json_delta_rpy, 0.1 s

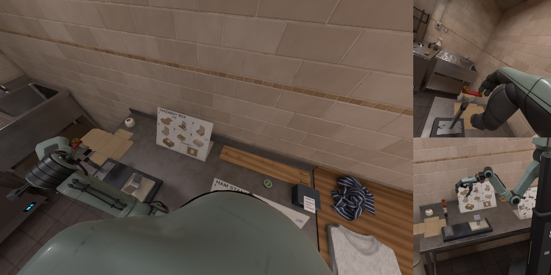R 107 651 423, 4 41 -91, 38 84 40, 60, tips 20 17 148, 31 96 150, 8 96 150, -14 48 79. Base. Head 24 53. Camera 98 31 913, 55 24 -80, 41 -91 0

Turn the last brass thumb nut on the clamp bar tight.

{"done": true}
